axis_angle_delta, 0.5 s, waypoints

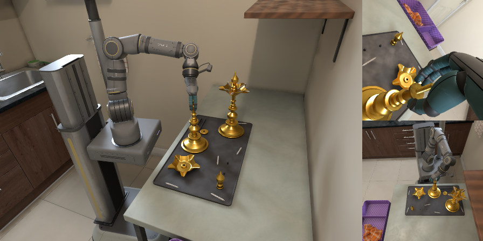R 393 -3 209, -1 0 -100, 11 -99 0, 25, tips 10 20 104, 20 57 105, 5 57 104. Base. Camera 543 -799 660, -21 81 -54, 98 21 -6

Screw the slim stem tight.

position: -0.1 0.2 0.2; rotation: 0.01 -0.01 1.00 60.5; gripper: 2.5; thumb: 0.0 0.0 0.1; index: 0.0 0.0 0.0; middle: 0.0 0.1 0.0
base: 0.0 0.0 0.0
